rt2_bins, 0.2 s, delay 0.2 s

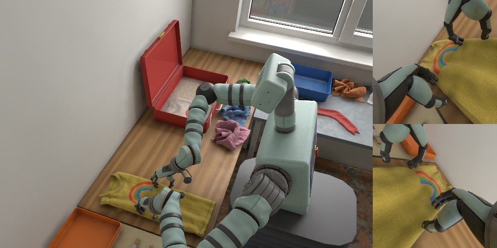R 470 88 34, 0 -1 -100, 96 27 0, 41, tips 13 13 104, 18 66 105, 3 66 105. L 471 232 35, 1 0 -100, -97 26 -1, 41, tips 13 -12 105, 18 -66 105, 4 -66 105. Base. Camera 127 923 1171, 22 -71 -67, -94 -34 4

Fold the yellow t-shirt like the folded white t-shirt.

0 128 128 127 128 128 128 124 128 128 128 128 128 128 128 128 128 128 128 127 128 128 129 123 128 128 128 128 128 128 128 128 128 128 128 128
